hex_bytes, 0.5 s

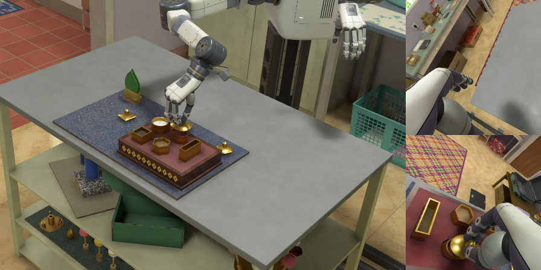R 0 960 1541, 0 100 0, -83 0 -56, 5, tips 14 35 124, 23 54 126, 7 56 125, -10 42 56, -22 41 51. L 494 797 1767, 0 100 0, -17 0 99, 96, tips 15 12 123, 21 -106 124, 4 -106 125, -13 -107 122, -28 -104 102. Base. Camera 1087, 4 55 84, 100 -7 0

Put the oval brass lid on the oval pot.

81A7F382B7B4876953FFF800800800800800800800800800800800800800800800800800800800800800000800800800800800800800800800800800800800800800800800800
